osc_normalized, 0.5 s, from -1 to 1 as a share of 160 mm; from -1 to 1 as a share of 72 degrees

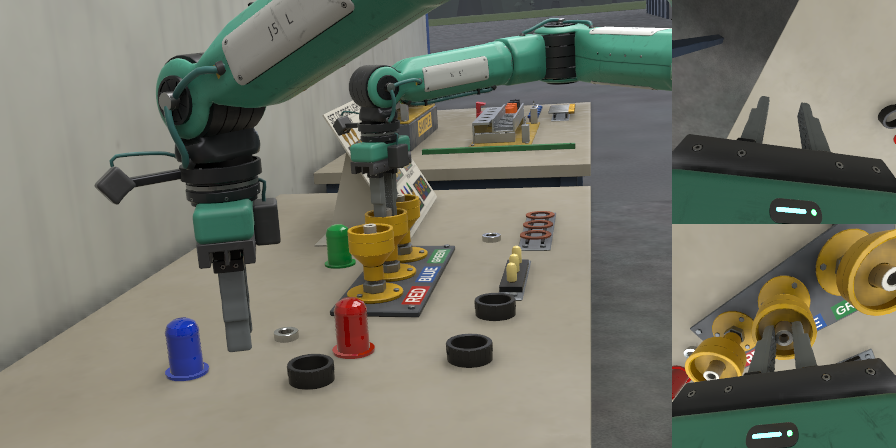R 636 -305 122, 0 0 -100, -37 -93 0, 19. L 603 405 181, 0 1 -100, 36 -93 -1, 34. Base. Camera 297 1076 442, 29 -93 -23, -96 -28 -8

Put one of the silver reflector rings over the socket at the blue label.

[0.000, 0.001, 0.010, -0.002, 0.003, 0.000, 0.38, 0.000, 0.000, 0.000, 0.000, 0.000, 0.000, 0.38, 0.000, 0.000, 0.000]
